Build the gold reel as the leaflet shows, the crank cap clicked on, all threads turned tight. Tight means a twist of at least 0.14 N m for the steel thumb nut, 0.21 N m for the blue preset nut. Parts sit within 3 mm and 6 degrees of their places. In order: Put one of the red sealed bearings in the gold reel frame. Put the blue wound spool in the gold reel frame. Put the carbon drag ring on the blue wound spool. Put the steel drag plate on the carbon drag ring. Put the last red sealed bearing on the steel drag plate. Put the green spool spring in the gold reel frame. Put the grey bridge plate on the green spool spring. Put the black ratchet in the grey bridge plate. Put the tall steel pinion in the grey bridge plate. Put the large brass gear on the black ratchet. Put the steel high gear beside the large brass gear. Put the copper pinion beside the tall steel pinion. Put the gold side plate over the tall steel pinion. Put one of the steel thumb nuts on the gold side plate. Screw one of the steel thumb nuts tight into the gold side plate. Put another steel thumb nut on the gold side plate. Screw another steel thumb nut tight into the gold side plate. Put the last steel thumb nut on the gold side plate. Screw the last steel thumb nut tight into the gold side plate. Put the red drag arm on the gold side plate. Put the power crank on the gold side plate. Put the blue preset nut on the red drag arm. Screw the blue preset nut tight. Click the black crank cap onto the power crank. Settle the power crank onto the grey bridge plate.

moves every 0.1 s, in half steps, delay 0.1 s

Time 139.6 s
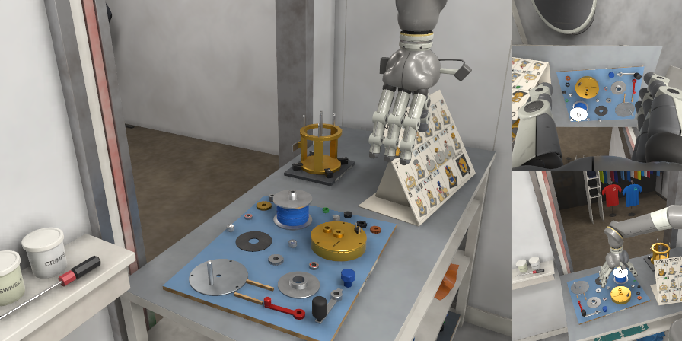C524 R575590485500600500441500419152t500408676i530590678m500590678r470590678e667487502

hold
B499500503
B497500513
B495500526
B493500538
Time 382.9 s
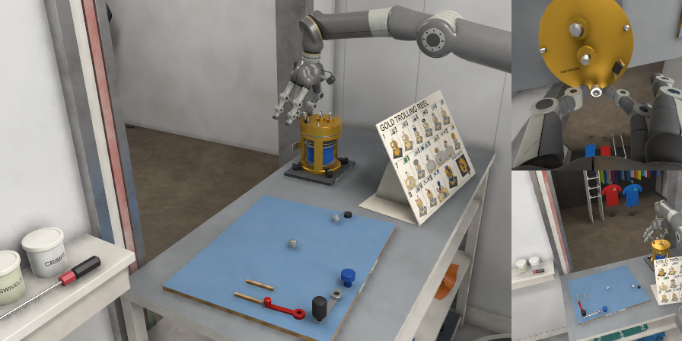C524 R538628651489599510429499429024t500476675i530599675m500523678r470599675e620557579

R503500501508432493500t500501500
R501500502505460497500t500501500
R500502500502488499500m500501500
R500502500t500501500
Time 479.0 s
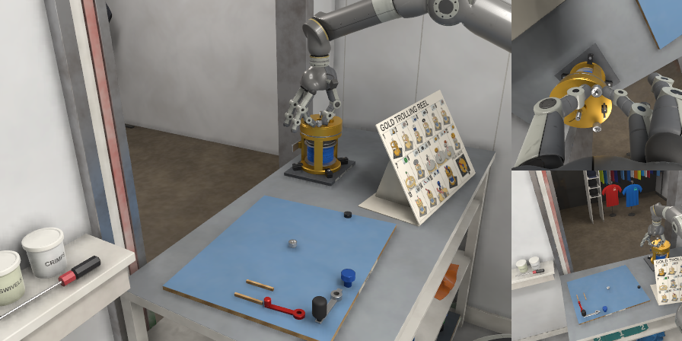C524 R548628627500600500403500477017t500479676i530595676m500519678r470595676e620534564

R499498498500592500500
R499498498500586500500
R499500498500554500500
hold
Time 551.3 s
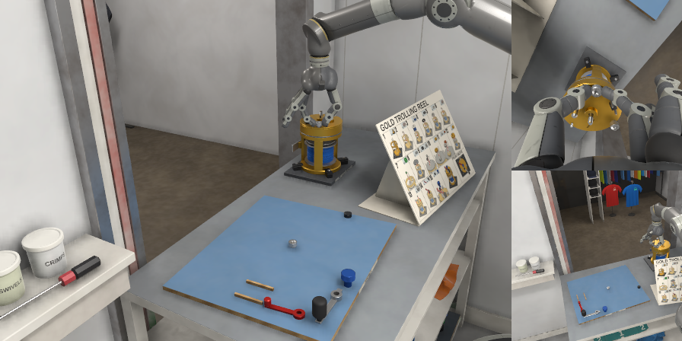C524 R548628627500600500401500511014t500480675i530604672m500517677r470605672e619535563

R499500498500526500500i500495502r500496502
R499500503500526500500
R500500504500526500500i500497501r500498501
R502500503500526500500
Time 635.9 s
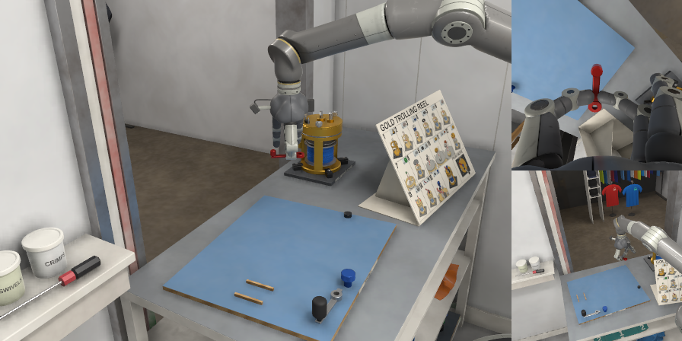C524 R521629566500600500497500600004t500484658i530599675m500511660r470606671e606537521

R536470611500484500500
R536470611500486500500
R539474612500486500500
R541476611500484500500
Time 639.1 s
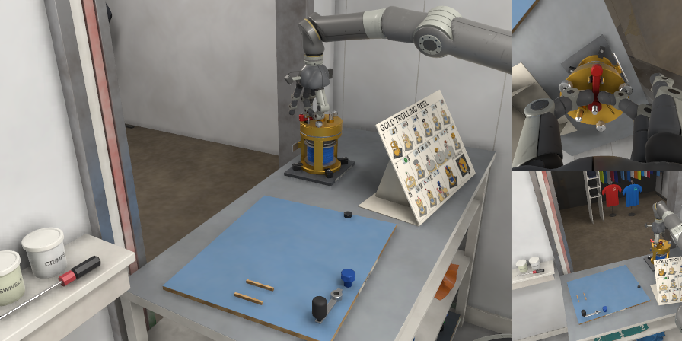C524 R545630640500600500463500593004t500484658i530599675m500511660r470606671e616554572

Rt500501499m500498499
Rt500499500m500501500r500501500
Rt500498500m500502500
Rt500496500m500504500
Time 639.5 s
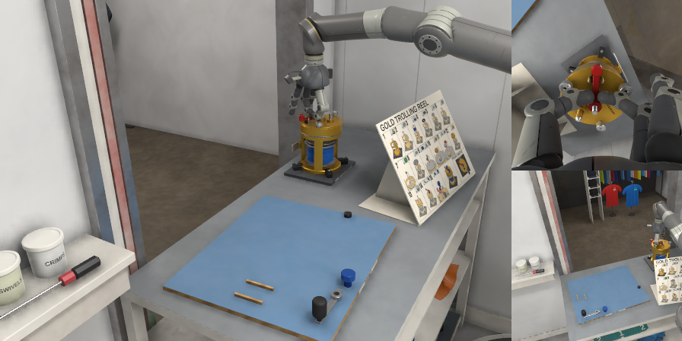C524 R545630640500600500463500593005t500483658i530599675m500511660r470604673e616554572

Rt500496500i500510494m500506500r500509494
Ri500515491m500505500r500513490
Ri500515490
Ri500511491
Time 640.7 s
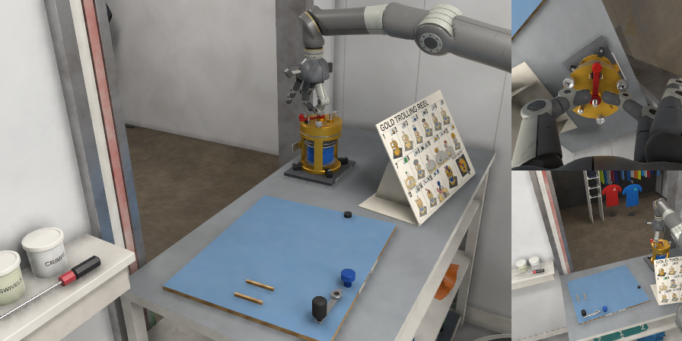C524 R545624640500600500462500593016t500479658i530621660m500519660r470621660e616553572

Ri500503497r500503497
Rr500503497
R502496499t500496500m500504500
R502486499t500488501m500512500r500503497
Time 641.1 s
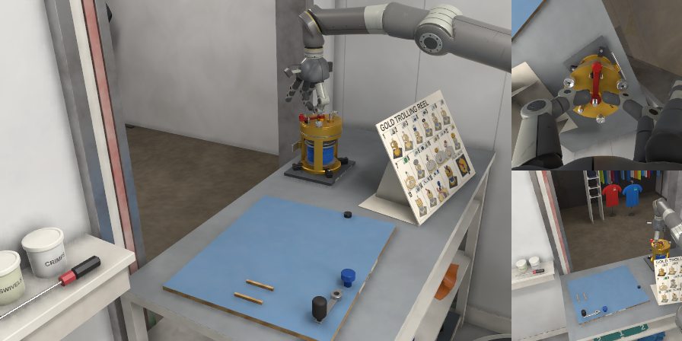C524 R545624640500600500463500593016t500479658i530624657m500519660r470619662e617553572

R501474495500498500500r500503497
R498464473500490500500t500492500r500503497
R494462443500482500500r500503497e486434438
R491482415500474500500r500504496e480426412
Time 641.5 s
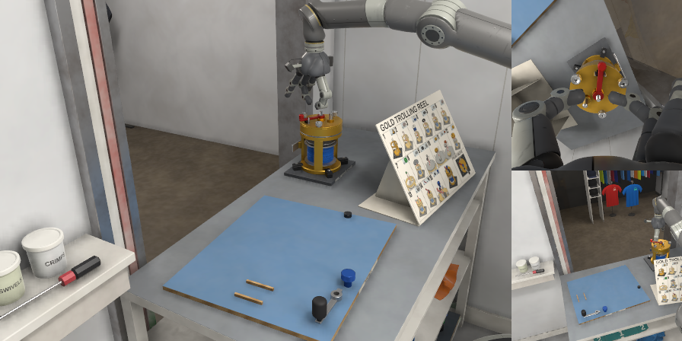C524 R545618636499600500458500591038t500468658i530624657m500530660r470616664e617548569

R489508397502466499500
R489522388501462497500r500506495
R489524383499462498500
R487526382499462498500
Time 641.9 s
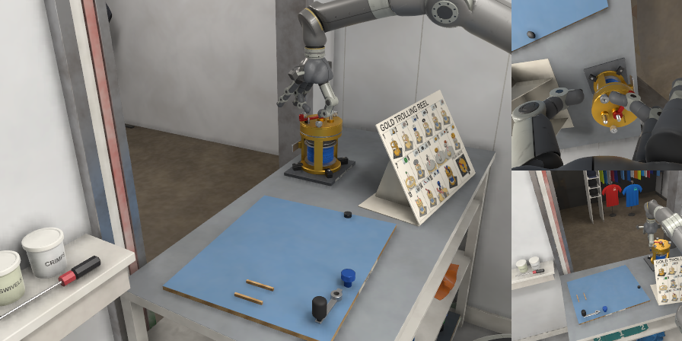C524 R543620613500600500436500577040t500467658i530624657m500530660r470616664e614532550

R486526380500460500500r500505496
R486526380500460500500r500505496
R487524382499462498500r500505496
R486526383499462498500r500504496
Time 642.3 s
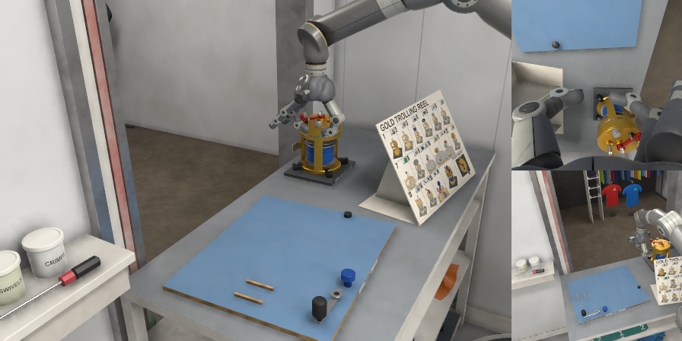C524 R540626587499600500416499554040t500467658i530624657m500530660r470621660e616522535

R486526383500460500500e504484444
R487524382500460500500
R487526382499462498500
R486526383499462498500
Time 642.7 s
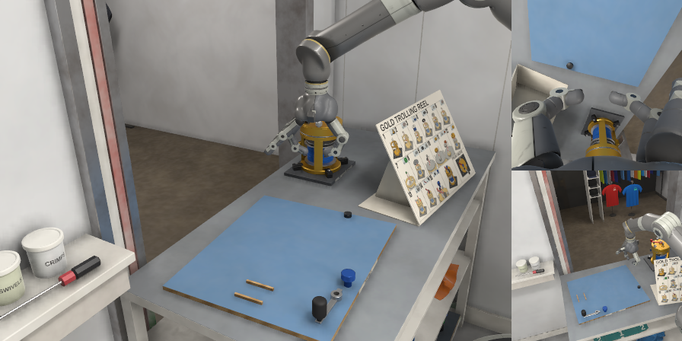C524 R538631560500600500403500526040t500467658i530624657m500530660r470624657e617518523

R486526383500460500500
R487524382500460500500
R489524381500462500500
R487526382500462500500
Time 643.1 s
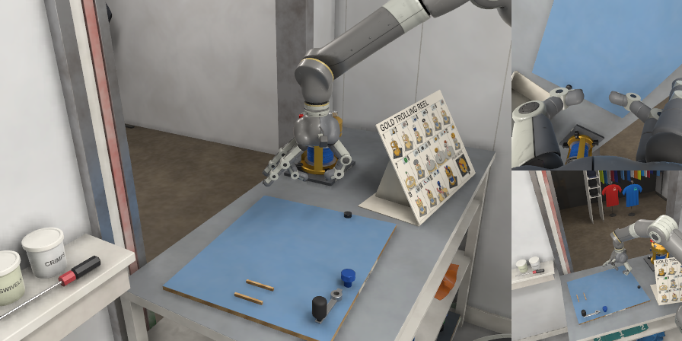C524 R535637534500600500400500496040t500467658i530624657m500530660r470624657e618518513

R486526383498462501500e494516455
R486526383498460501500
R487526382500460500500
R487526382500462500500
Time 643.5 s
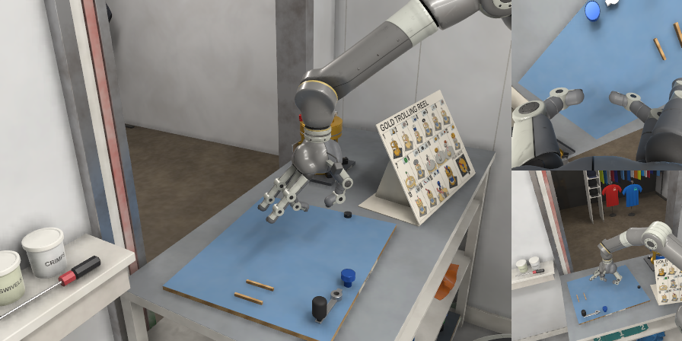C524 R533643507500600500406500466040t500467658i530624657m500530660r470624657e617521503

R487526382498462501500
R487526382498460501500
R487526382500460500500
R487526382500462500500
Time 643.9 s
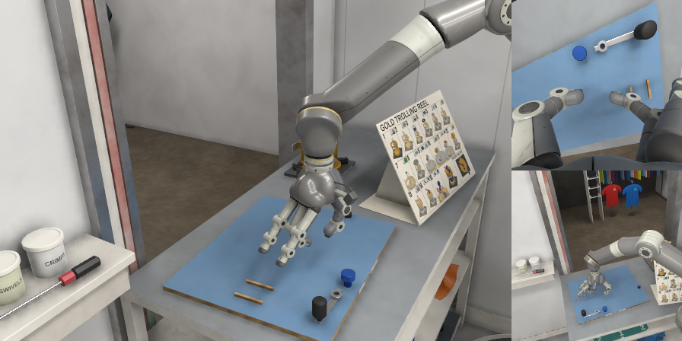C524 R530649481500600500421500439040t500467658i530624657m500530660r470624657e615528494

R487524384498462501500
R488522395498464501500
R489520408498470501500
R494522439499480503500
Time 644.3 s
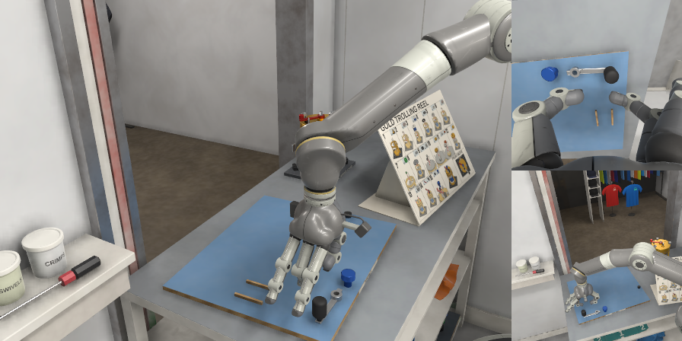C524 R528654457501600500441501420040t500467658i530624657m500530660r470624657e612539485

R497522472499490503500
R498514492
hold
hold
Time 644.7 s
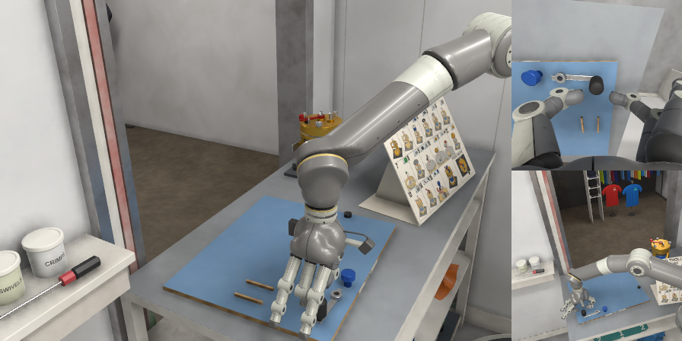C524 R528658450500600500446500416040t500467658i530624657m500530660r470624657e611545481

hold
R503510501e499506491
R503522501
R502534499500498500500
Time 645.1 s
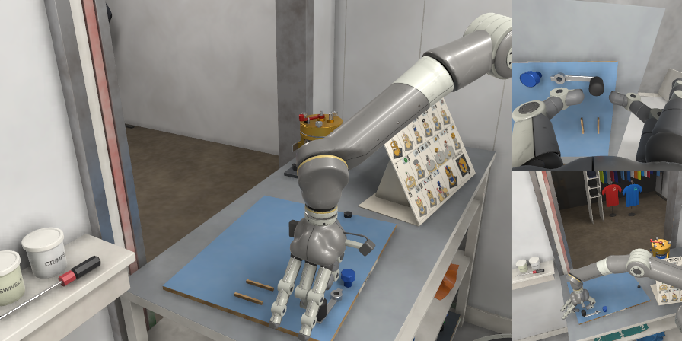C524 R528660450500600500446500416040t500467658i530624657m500530660r470624657e611546480

R501538502
R501534502
R500522500
R500510500500500500500
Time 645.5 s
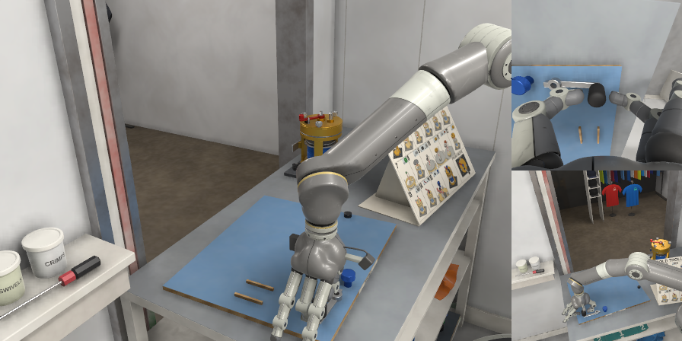C524 R528667450500600500447500415040t500467658i530624657m500530660r470624657e610550480

hold
R500500500
hold
Rt500505500m500496500
Rt500506500m500495500
Rm500495500
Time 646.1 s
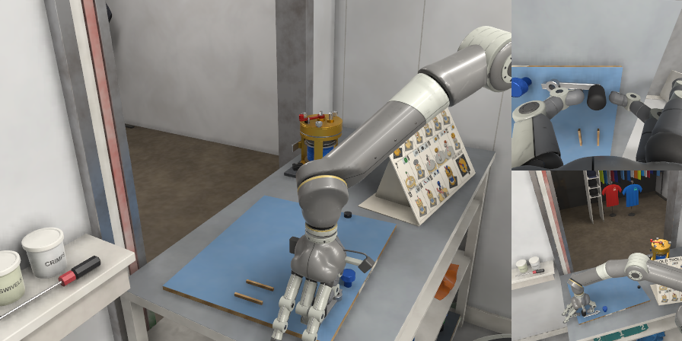C524 R528668450500600500447500415038t500468658i530624657m500530660r470624657e609551480

Rt500504500m500495500
Rm500495500
Rt500503500m500495500
Rt500500499m500497499
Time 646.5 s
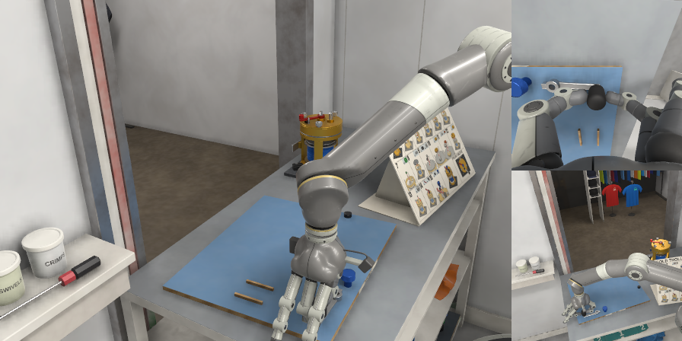C524 R528668450500600500447500415027t500473658i530624657m500524660r470624657e609551480

Rt500504497i500495504m500492496r500495504
Rt500508495i500493506m500486492r500493506
Rt500509495i500492506m500484492r500492506
R500496500t500511495i500492506m500483492r500492506
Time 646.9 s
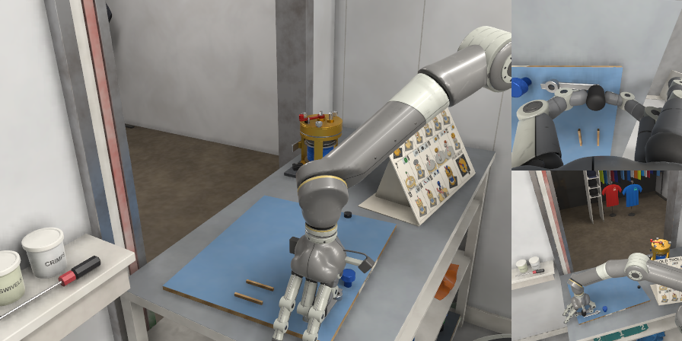C524 R528668450500600500447500415023t500474657i530619661m500521659r470619661e609551480

R500492500t500510496i500492506m500484493r500492506
R500486500i500492505r500492505
R501476502i500492505r500492505
R501470502i500492505r500492505
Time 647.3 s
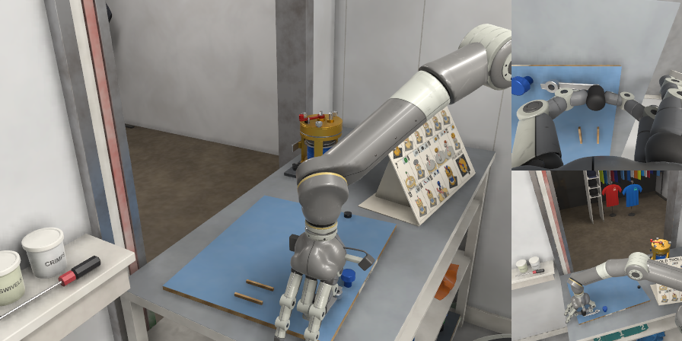C524 R528666450500600500447500415023t500474657i530609668m500521659r470609668e610550480

R500472500i500492505r500492505
R500476500i500492505r500492504
Ri500492504r500491504
hold
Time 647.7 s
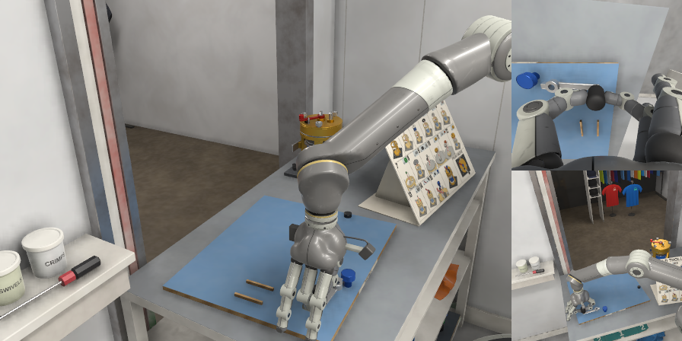C524 R528661450500600500447500415023t500474657i530600674m500521659r470600674e611547480

hold
R500498500
hold
R501490502
R502482503500502500500
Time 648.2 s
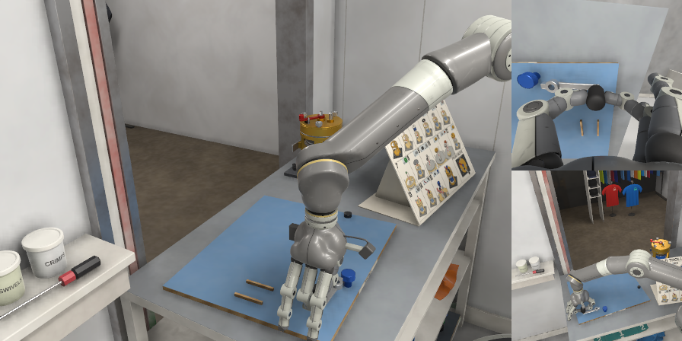C524 R528661450500600500447500415023t500474657i530596676m500521659r470595676e611546480

R505472516500510500500
R510468532500518500500
R516470554500532500500
R521476574499544498500
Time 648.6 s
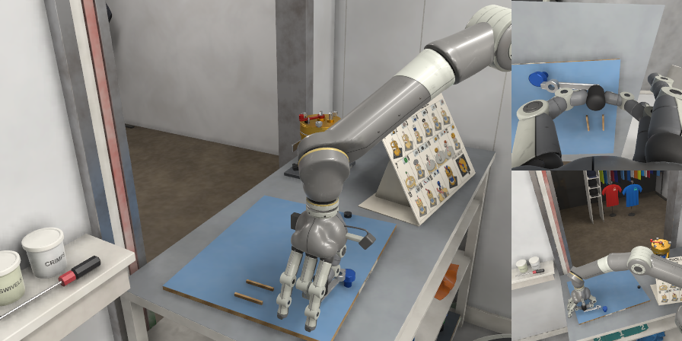C524 R529656454500600500441500419023t500474657i530596676m500521659r470595676e612541482

R525478585499550498500
R527478591501554497500
R528476593502556499500
R527476591500556500500e522458517
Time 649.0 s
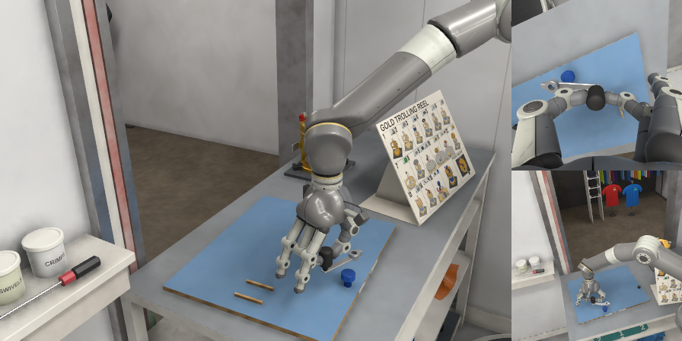C524 R534651472500600499415500447023t500474657i530596676m500521659r470595676e616529488

R527476591499554498500
R528478590501554497500
R528478593502554499500
R527478591502554499500
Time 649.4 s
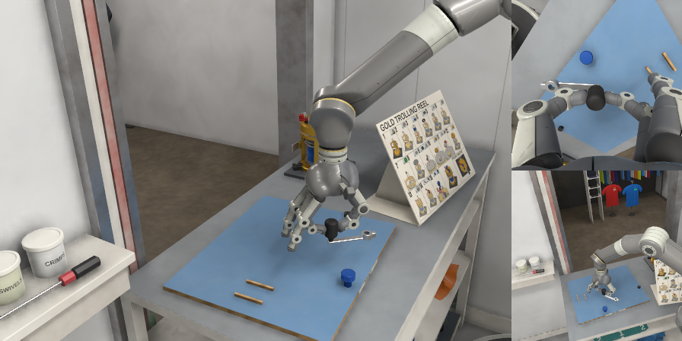C524 R539646492500600499401500487023t500474657i530596676m500521659r470595676e621520493

R527478591499556498500
R528478593499556498500t500511495i500499501m500483492
R528476593502554499500
R528478590502554499500
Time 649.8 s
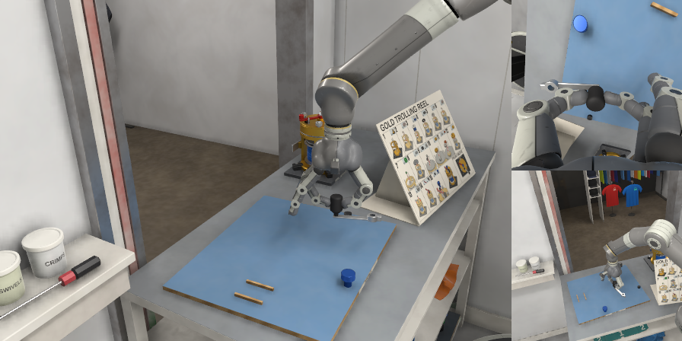C524 R545641513500600499404500529022t500475657i530596676m500520659r470595676e624514499

R527478591500554500500
R527478591500554500500e505488516
R527476591500554500500e504492514
R526478590500554500500
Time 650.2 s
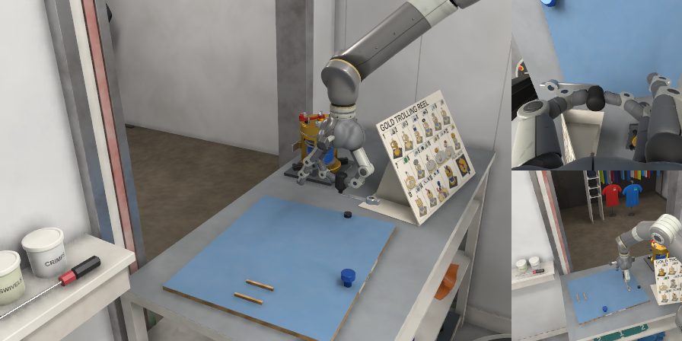C524 R550636533499600499425500566022t500475658i530595677m500520660r470595676e626510503

R528478593500554500500
R528478593502554499500
R528478590502554499500
R527478589500556500500
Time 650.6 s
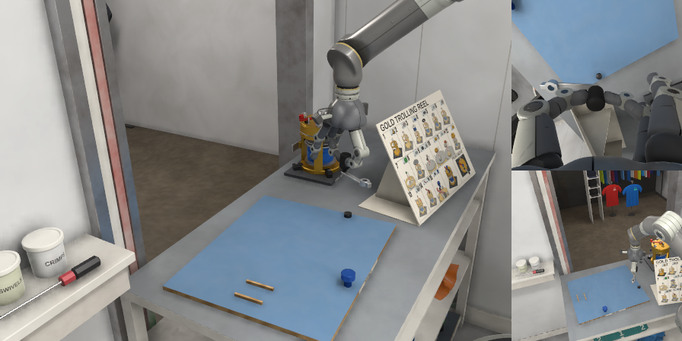C524 R556631554499600499459500591022t500475658i530595677m500520660r470595676e627509508

R527478591500556500500
R527478591500554500500
R527478591500554500500e486514523
R527478591500554500500
